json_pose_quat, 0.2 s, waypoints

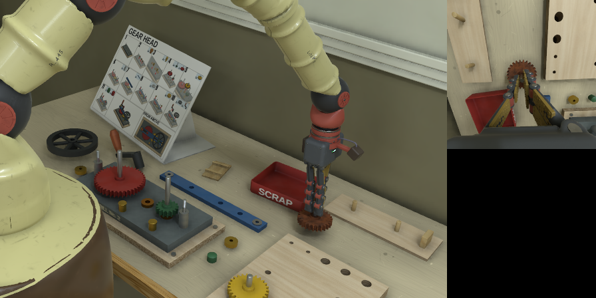R 664 -306 82, -1 -7 -100, -99 12 0, 10. Base. Camera -412 -665 823, 76 44 -48, 54 -84 8
{"arm": {"position": [0.664, -0.306, 0.082], "rotation": [0.027, 0.663, -0.748, 0.022], "gripper": 0.010}, "base": [0.000, 0.000, 0.000]}

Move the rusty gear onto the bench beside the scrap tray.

{"arm": {"position": [0.666, -0.295, 0.074], "rotation": [0.084, 0.660, -0.744, 0.069], "gripper": 0.000}}
